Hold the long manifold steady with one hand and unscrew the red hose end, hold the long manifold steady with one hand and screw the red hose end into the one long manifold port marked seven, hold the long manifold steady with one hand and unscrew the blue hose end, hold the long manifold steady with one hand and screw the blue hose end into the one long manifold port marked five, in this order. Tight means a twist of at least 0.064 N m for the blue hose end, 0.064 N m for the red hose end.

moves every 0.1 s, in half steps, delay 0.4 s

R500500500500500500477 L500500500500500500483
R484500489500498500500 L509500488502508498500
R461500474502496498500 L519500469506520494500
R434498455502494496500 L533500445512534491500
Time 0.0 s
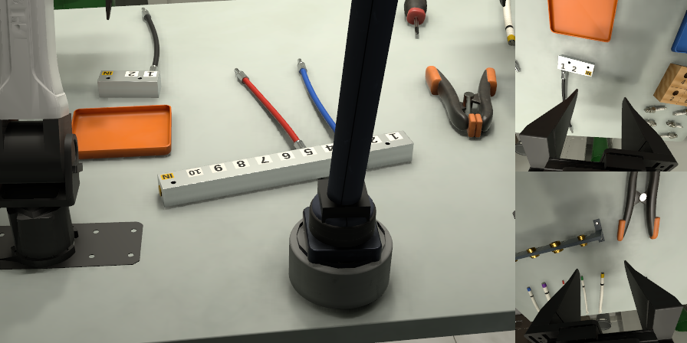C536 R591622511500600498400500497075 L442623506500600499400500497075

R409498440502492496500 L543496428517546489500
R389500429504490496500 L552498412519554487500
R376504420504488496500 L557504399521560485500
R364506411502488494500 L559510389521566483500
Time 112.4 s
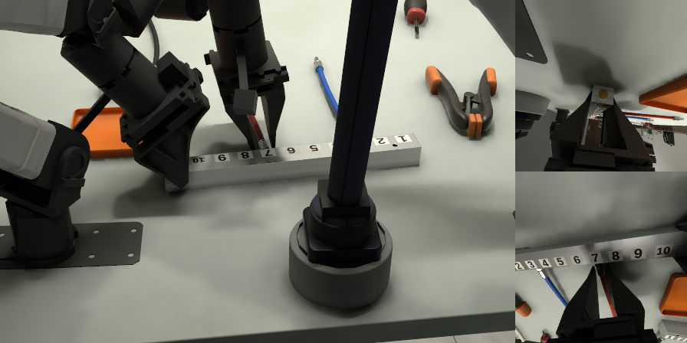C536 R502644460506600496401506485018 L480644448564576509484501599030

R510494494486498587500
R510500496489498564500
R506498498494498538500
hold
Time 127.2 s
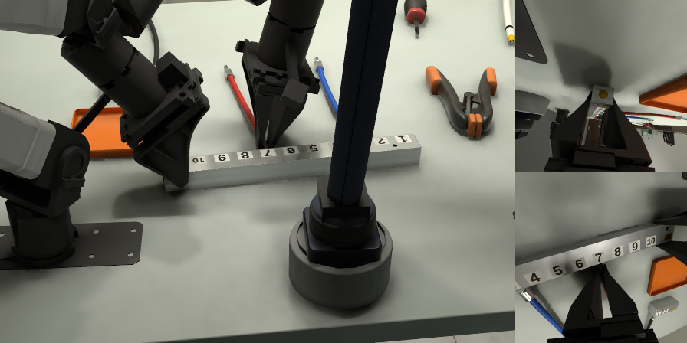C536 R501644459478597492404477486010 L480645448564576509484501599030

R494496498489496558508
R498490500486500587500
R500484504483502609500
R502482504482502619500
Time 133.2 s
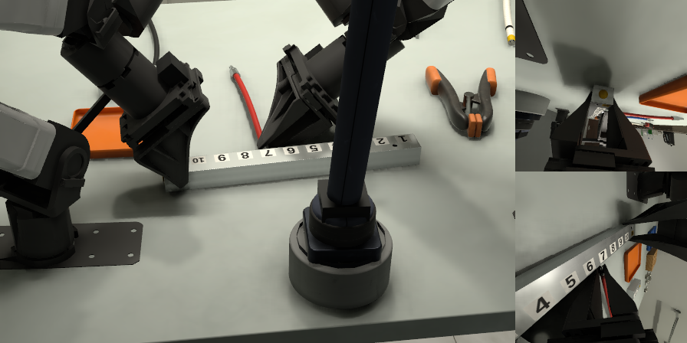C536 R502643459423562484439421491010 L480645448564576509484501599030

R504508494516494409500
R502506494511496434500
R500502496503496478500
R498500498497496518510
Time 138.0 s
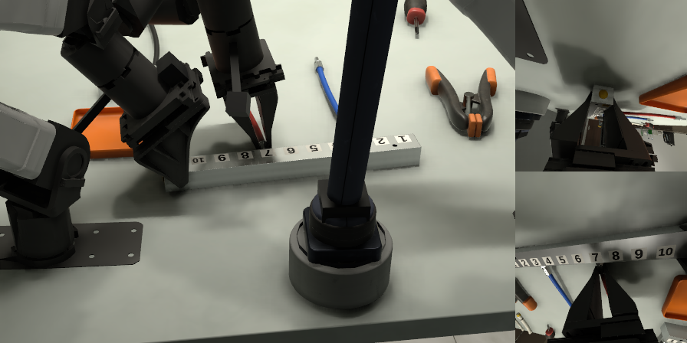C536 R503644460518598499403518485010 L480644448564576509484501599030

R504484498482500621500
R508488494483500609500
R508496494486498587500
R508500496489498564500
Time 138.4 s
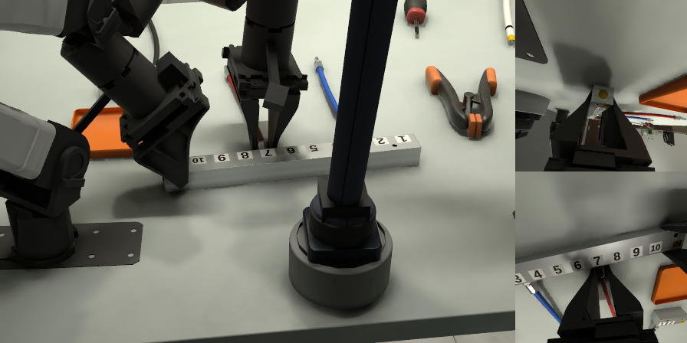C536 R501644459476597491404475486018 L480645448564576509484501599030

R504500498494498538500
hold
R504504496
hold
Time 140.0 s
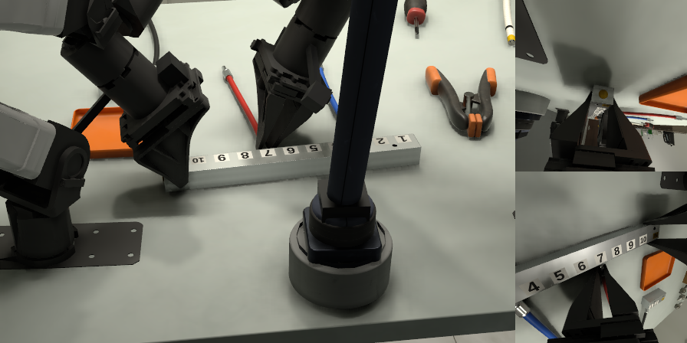C536 R501644459460591489410459487010 L480645448564576509484501599030

R498498500497496518510
R494496498491498556508
R494492498486498587500
R498486500483500609500
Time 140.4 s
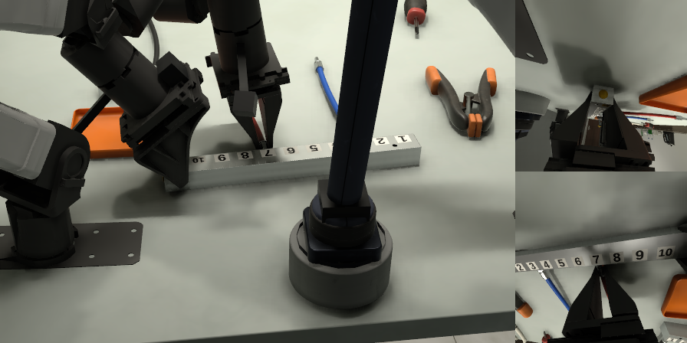C536 R503645459516599498402516485010 L480645448564576509484501599030

R502484502482500623500
R504486498482500621500
R506488494483500609500
R508494492486498587500
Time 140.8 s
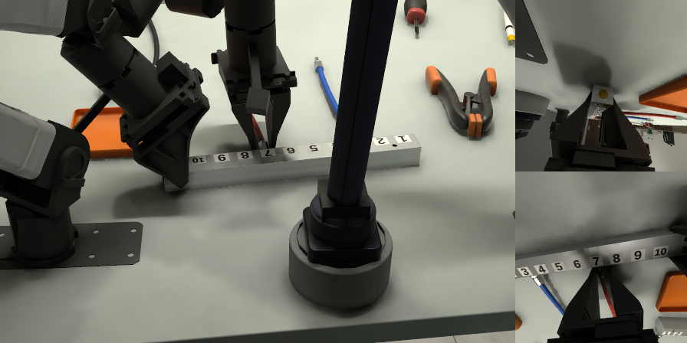C536 R502644459493600494401492485018 L480645448564576509484501599030

R508498494489498562500
R502496496499498524500
R496496496507498486489
R498504496511498446500
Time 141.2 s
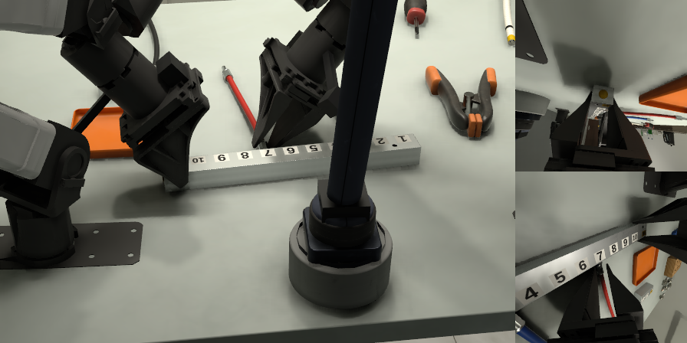C536 R501643460431570486430429490018 L480645448564576509484501599030

R498506492512498416500
R500510492517498391500
R504510492520496379500
R506510492520494377496
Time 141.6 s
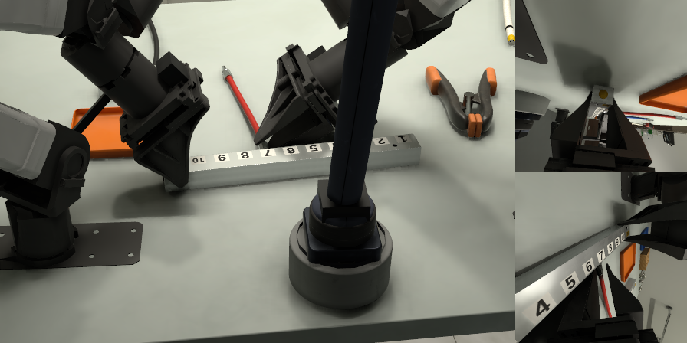C536 R502643459418554484446416491012 L480645448564576509484501599030

R508506492519494387500
R506502492516496409500
R502500494511496436500
R500498494503496478500
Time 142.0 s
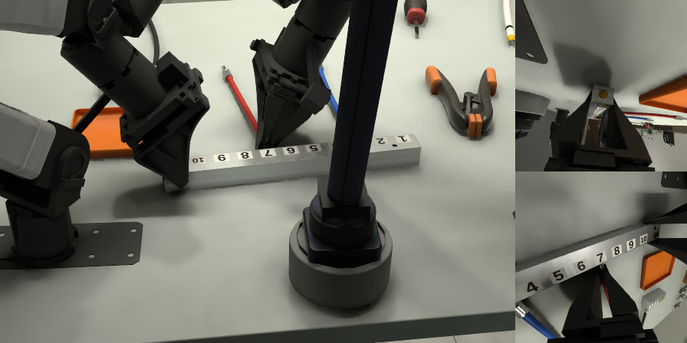C536 R501644459460591490410459487011 L480645448564576509484501599030

R496496498495498518510
R494496496491498558508
R494492496486498587500
R498486502483500609500
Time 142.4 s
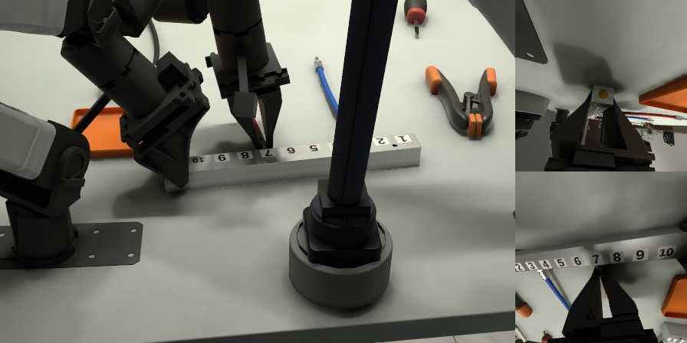C536 R503645459516599498402516485010 L480645448564576509484501599030

R502482504482502621500
R506486498482502621500
R508488492483500611500
R508494492486498587500
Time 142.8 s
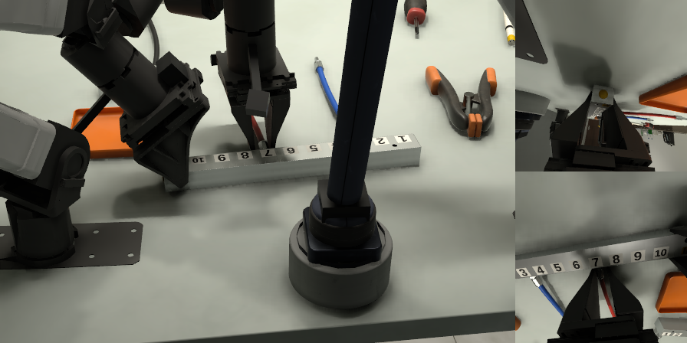C536 R502645459493600494402492484018 L480645448564576509484501599030

R508498494489498564500
R504498496492498538500
hold
hold
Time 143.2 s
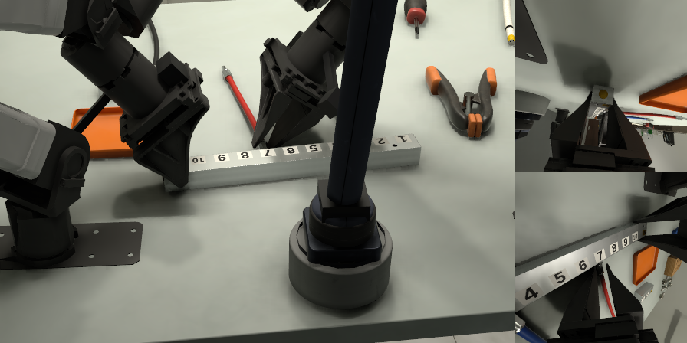C536 R501643460430570486430429491018 L480645448564576509484501599030

hold
R506506498498500500482
R504504498498500498500
R500500496503498486500
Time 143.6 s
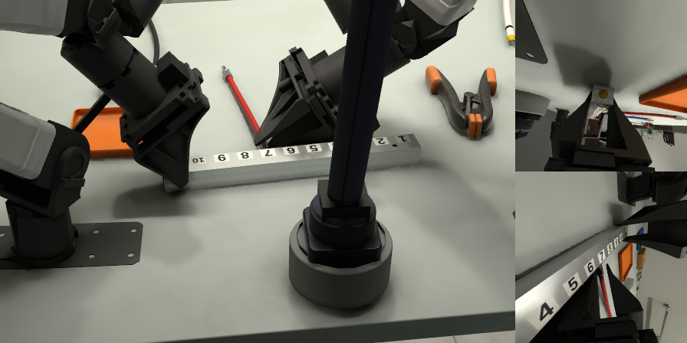C536 R501642460413547483454412494018 L480645448564576509484501599030

R494492496507498470500
R496498498513498443500
R498502496516498417500
R500506494519496395500
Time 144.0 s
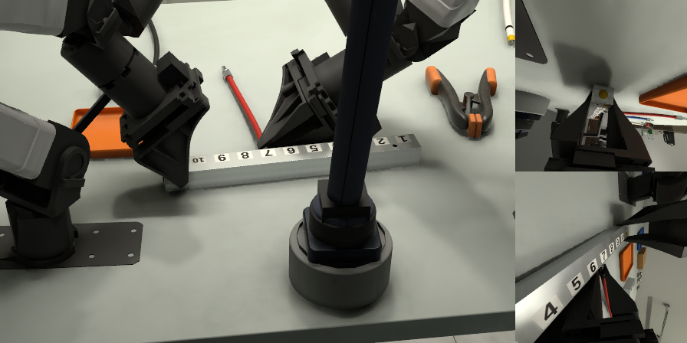C536 R502643460413547483453412494010 L480644448564576509484501599030

R502506494522496381500
R504508494522496381500
R504508494521494391500
R502508494516494411500
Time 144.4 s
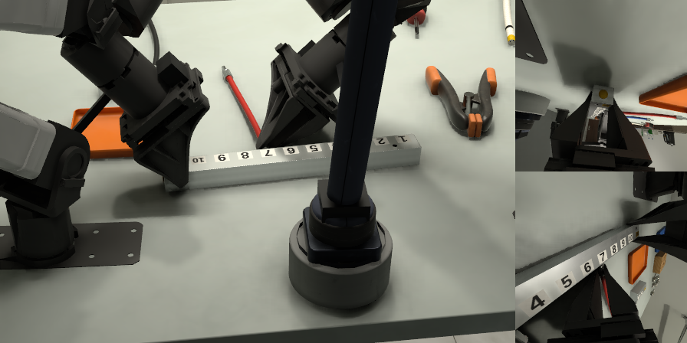C536 R501643459430570484430429491010 L480645448564576509484501599030

R500508494513494435510
R500508494508494460508
hold
hold
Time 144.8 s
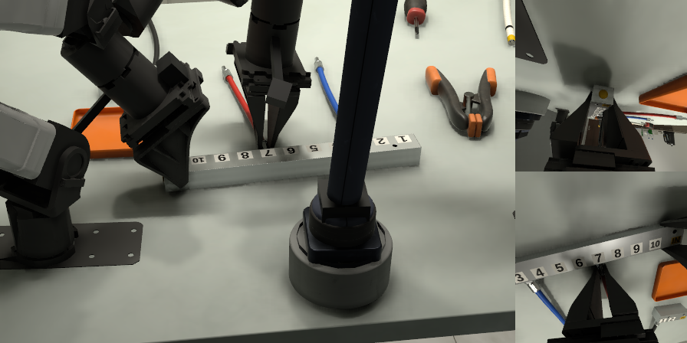C536 R502644459491599494402490486010 L480644448564576509484501599030

R498504500500500500500
R498500502497500516500
R498498502494500536500
R498494502489502564500
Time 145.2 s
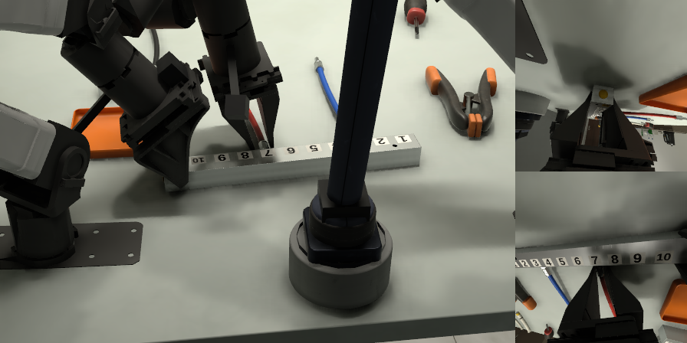C536 R502645458520598499403520483018 L480645448564576509484501599030

R498492502486502587500
R500488502483502607500
R504486500482500619500
R506486498482500617500
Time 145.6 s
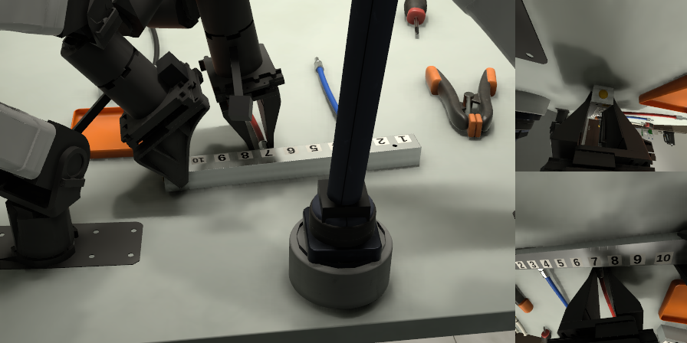C536 R502645459513599498402512483018 L480645448564576509484501599030

R508488496483500607500
R508494494486498585500
R508496496489498564500
R504498498492498538500
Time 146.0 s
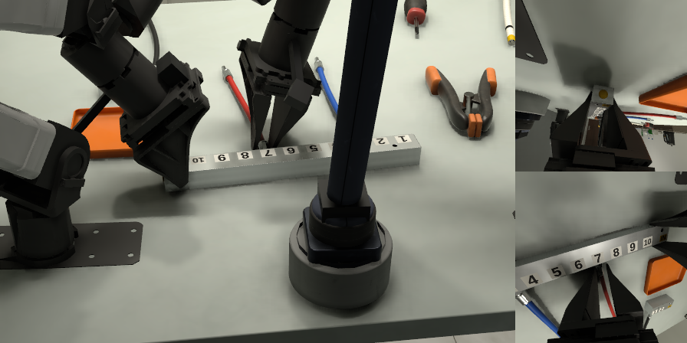C536 R501643460456589489412455487018 L480645448564576509484501599030

hold
hold
R504506496498500500500
hold
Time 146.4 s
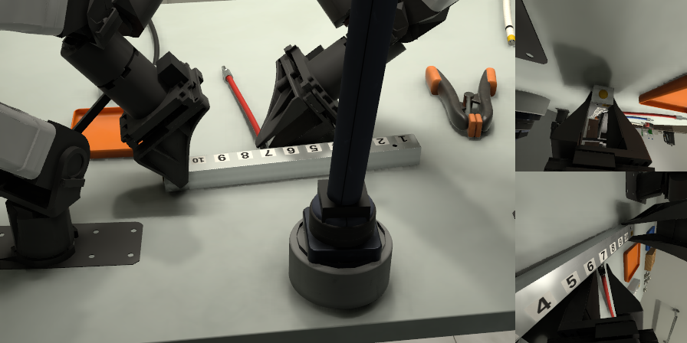C536 R502643460417553483448415493018 L480645448564576509484501599030

hold
R510496500500500498504
R518488503502500496500
R528480507505500488500
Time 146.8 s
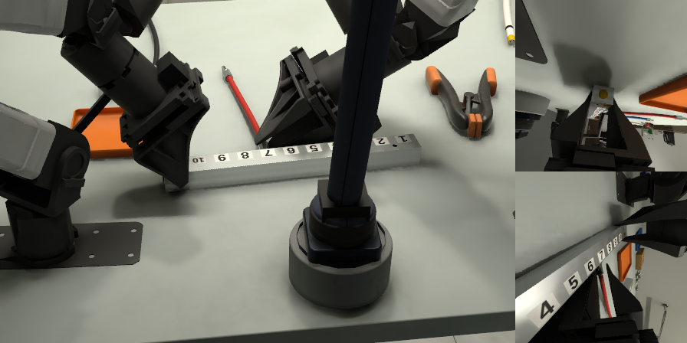C536 R502642460413546482455411493018 L480644448564576509484501599030

R533474512507500476500
R540472510510500458500
R546470508513500439500
R558476509516500415500
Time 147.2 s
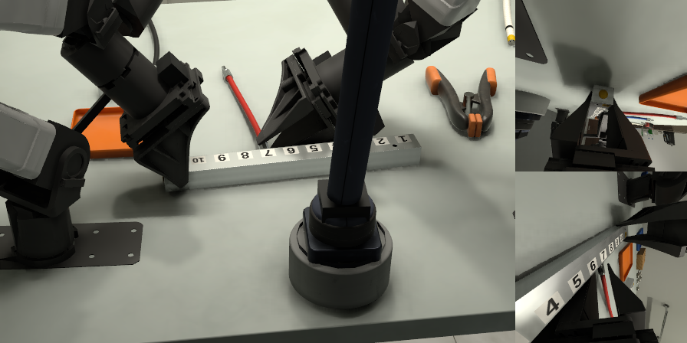C536 R503642460414547482453412493022 L480645448564576509484501599030

R568482505517498397500
R570486503517498385500
R568488505518498381500
R560498507517498385500
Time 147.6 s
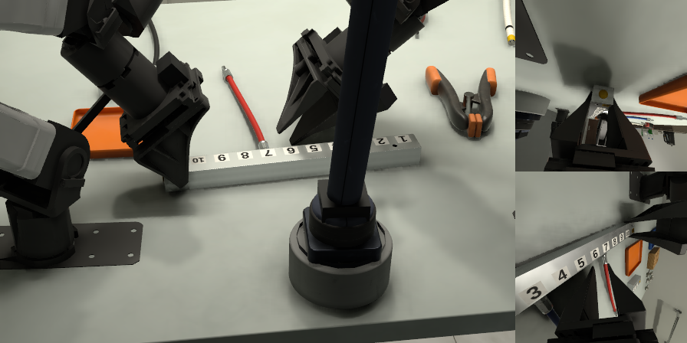C536 R509638461426565485435424490022 L480645448564576509484501599030

R552504504517498397500
R540512502514498417500
R528516501511498436500
R516520503508498458500
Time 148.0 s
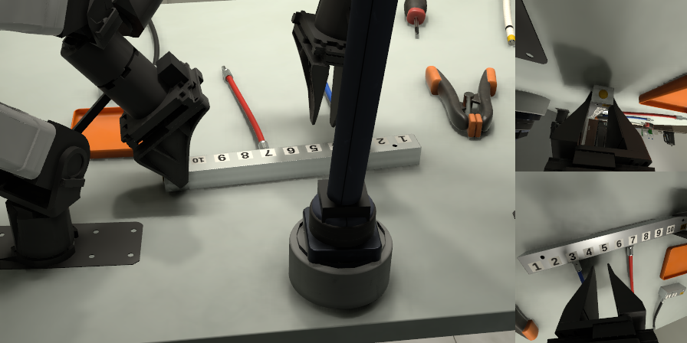C536 R519637462471595492406470485022 L480645448564576509484501599030

R508518502505500472500
R504514500
hold
R500502500
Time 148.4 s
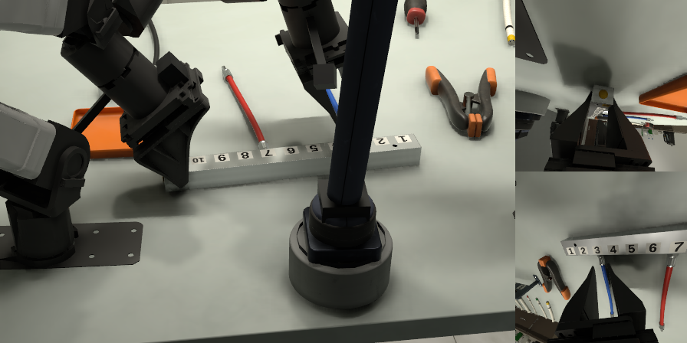C536 R527638463528596501405528484022 L480644448564576509484501599030

hold
hold
hold
R504516500500500492497
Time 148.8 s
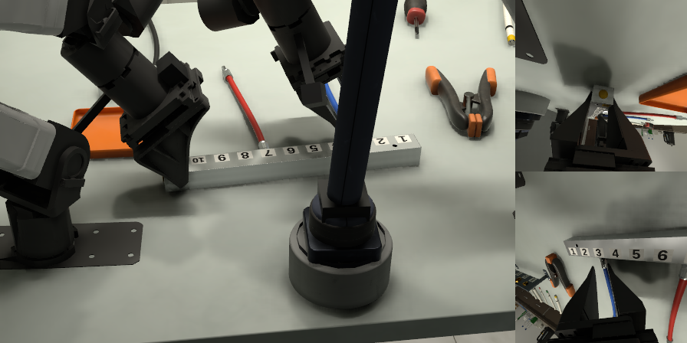C536 R529640463542591503411542485022 L480645448564576509484501599030

R506528498502502490497
R508532498503502488500
R508526500502502492500
R506518500500502494500
R504512498500502496481
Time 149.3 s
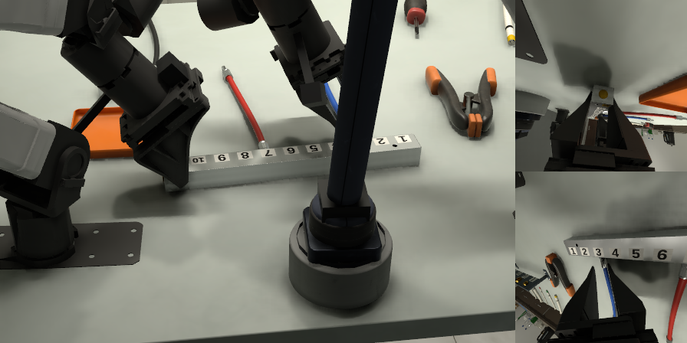C536 R529641463543590503411543485019 L480645448564576509484501599030

R502508498500500496500
hold
R504508500
R504508500500500500500
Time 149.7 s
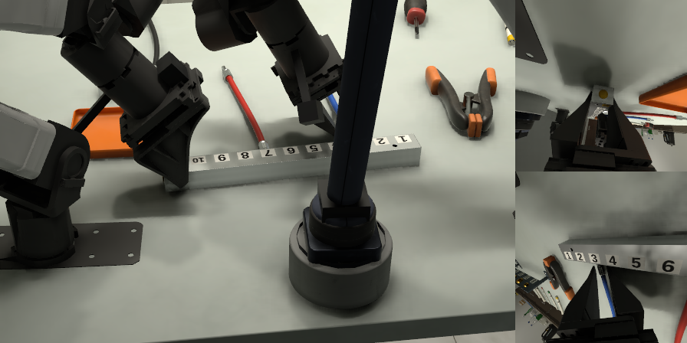C536 R530645464547588503413547487019 L480645448564576509484501599030

R502504500497500512500
R500502500495502528500
R498500502491500554500
R496498502488500576500
R494496502485500597500
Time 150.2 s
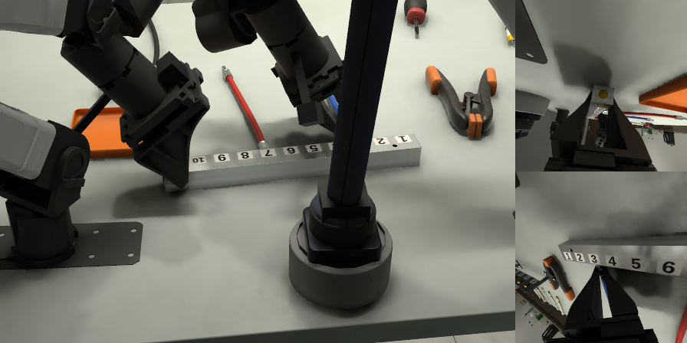C536 R530645464547588503413547487010 L480645448564576509484501599030

R494492502485500611500
R494490504484498619500
R496488504484498619500
R500490502485498611500
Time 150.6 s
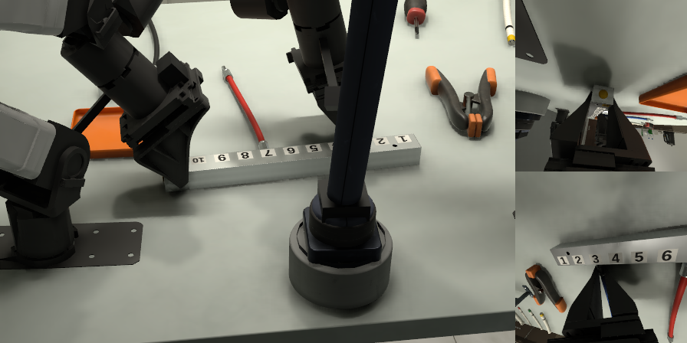C536 R529645464516599498402516486010 L480645448564576509484501599030

R500492500487500600500
R500494500490500578500
R502494500493502556500
R500496502496502534500
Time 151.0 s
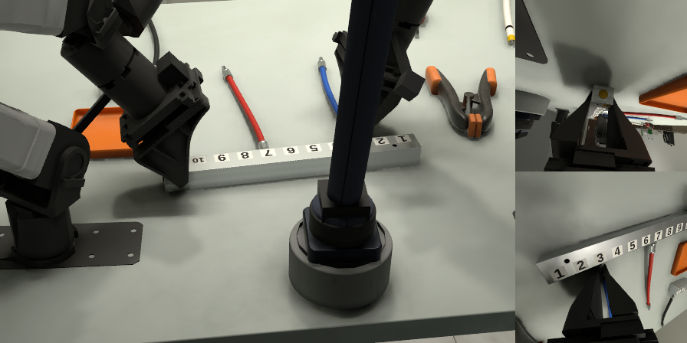C536 R528644464450586489415449488010 L480645448564576509484501599030

hold
hold
hold
R498496502505500482510
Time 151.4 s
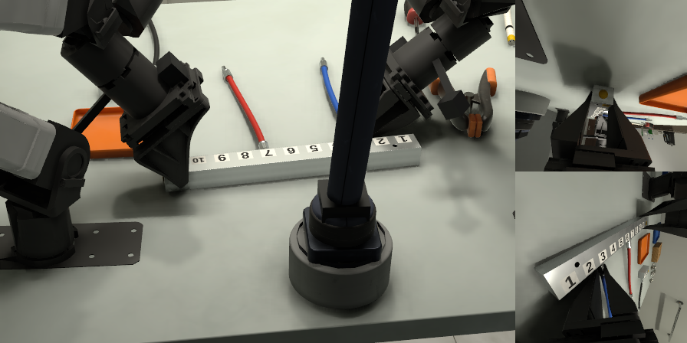C536 R528643464419556484444417493010 L480645448564576509484501599030

R496496504510502458508
R500500502516500425500
R502504498517498401500
R506510494518498379500
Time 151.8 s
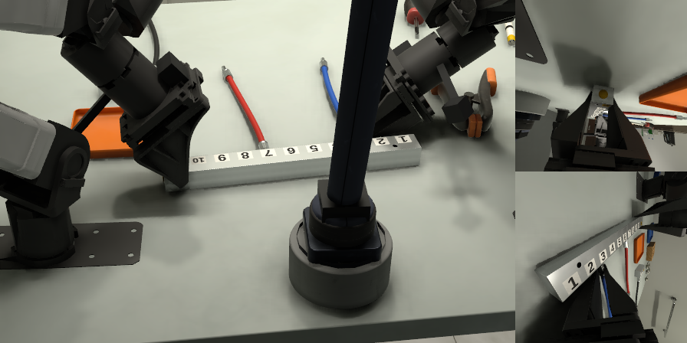C536 R528643464417553484447415494010 L480644448564576509485501599030

R508510494518498367500
R510508494518498367500
R510506494518498373500
R510502494515498393500
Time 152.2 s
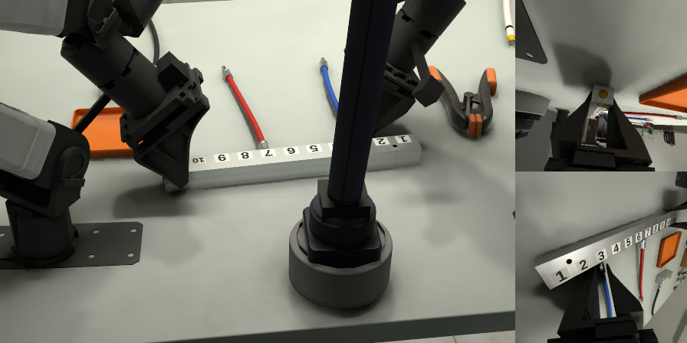C536 R528644464448585490416447489018 L480645448564576509485501599030

R508500494512498422500
R502498496503498474500
R500496498495500526489
R496496500489500572500
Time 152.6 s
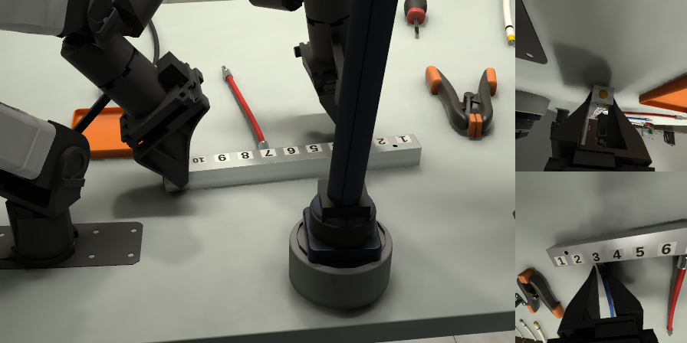C536 R529645464521598500403521487018 L480644448564576509484501599030

R494494502485500603500
R494490504486500623500
R494488502486500633500
R500488500486500631500
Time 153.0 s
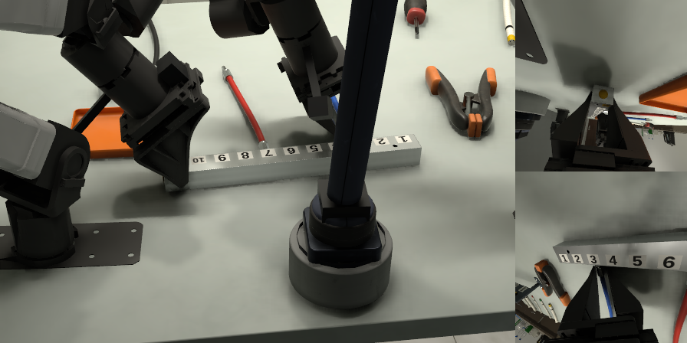C536 R530645464532595500406532487018 L480644448564576509484501599030

R504488498486500623500
R506490496487502606496
R508494496490502578500
R504494500499500528504
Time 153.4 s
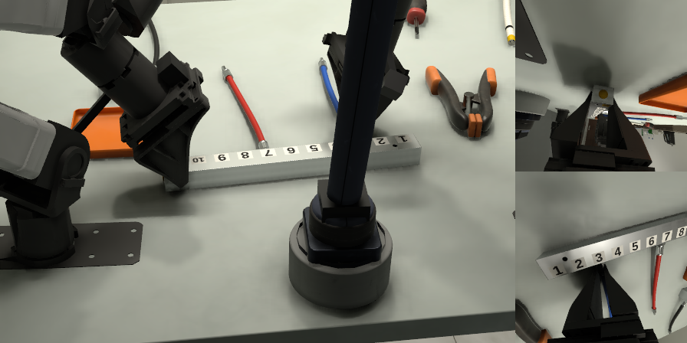C536 R528644465461592491409460488010 L480645448564576509485501599030

R500494502507498478510
R500500502511498432508
R500506500515498399500
R502510496516498377500
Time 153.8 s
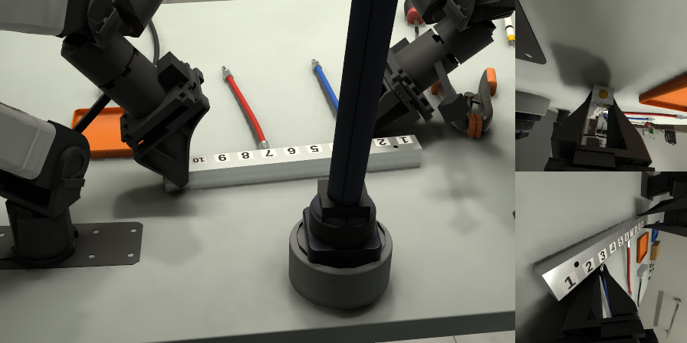C536 R528643464418555486446416493010 L480644448564576509485500599030

R508508492518498367500
R512508493518498365500
R512504493518496373500
R510502492515496391500
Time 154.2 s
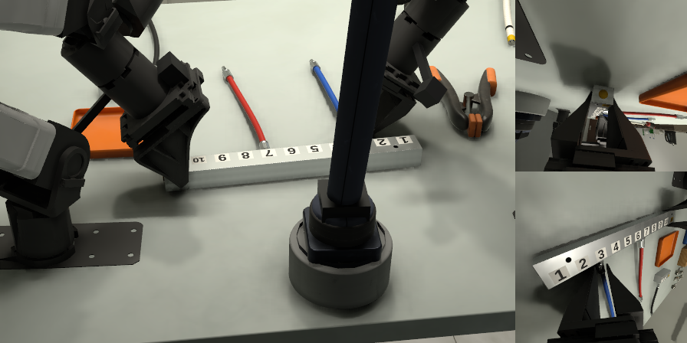C536 R528644465446583490417445489018 L480644448564576509485500599030

R506500494512496418500
R502498496503498470500
R500496498495500524489
R498494500489502570500
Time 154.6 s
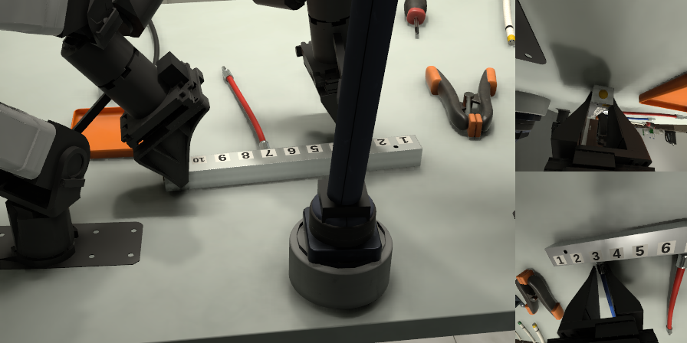C536 R529645464519598499403519486018 L480644448564576509485500599030

R492494502487502606500
R492492502486500625500
R494488502486500635496
R496486502486500633500
